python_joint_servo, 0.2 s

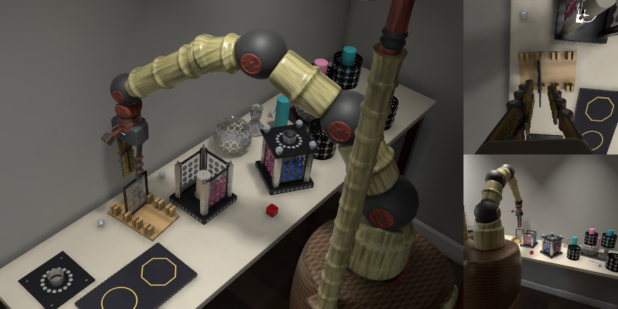R joints -32 35 20 71 0 53 98, 621 373 934, 0 0 -100, -91 -42 0, 24. Torso joints 222. Base. Camera -546 820 2056, 63 -42 -65, -52 -85 5
arm.servo_j([-0.562, 0.613, 0.353, 1.244, -0.001, 0.929, 1.704])
arm.gripper.move(0.024)
torso.move(0.222)
base.move(0.000, 0.000, 0.000)

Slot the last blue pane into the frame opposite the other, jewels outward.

arm.servo_j([-0.557, 0.631, 0.361, 1.239, -0.002, 0.910, 1.716])
arm.gripper.move(0.000)
